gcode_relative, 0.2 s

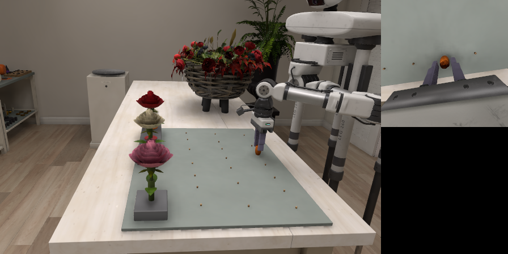R 512 141 949, 0 0 -100, -17 -99 0, 31. Base. Camera 1086 1049 1381, -29 -90 -33, -95 30 4

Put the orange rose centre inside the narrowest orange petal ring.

G91 G1 X0.0 Y0.0 Z0.0 A0.0 B0.0 C0.0 S27.7
